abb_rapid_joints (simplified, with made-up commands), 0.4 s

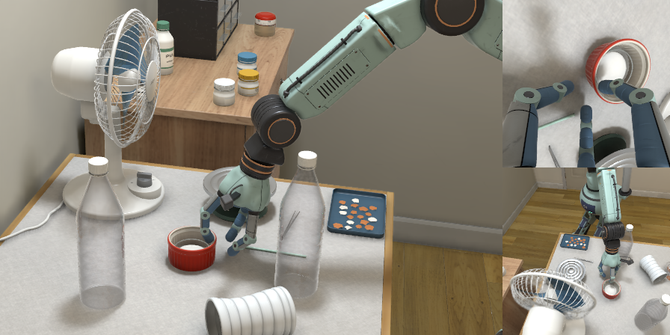R joints -48 50 77 -15 29 70, 425 510 784, 21 23 -95, 96 -23 16, 39, tips 0 -27 147, 24 14 147, -23 14 147. Torso joints 216. Camera -472 1468 1596, 59 -67 -45, -73 -68 5
MoveAbsJ [-47.9,49.9,77.1,-15.1,28.8,70.4], v10, fine, tool0;
g_MoveTo 38.6;
Set_thumb [0.0,-27.4,146.6];
Set_index [23.7,13.8,146.9];
Set_middle [-23.3,13.5,146.8];
Set_torso [216.4];

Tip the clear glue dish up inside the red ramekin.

MoveAbsJ [-47.7,51.4,77.0,-15.6,27.4,70.8], v40, fine, tool0;
g_MoveTo 38.7;
Set_thumb [0.0,-27.1,145.9];
Set_index [23.7,13.6,146.9];
Set_middle [-23.7,13.6,146.9];
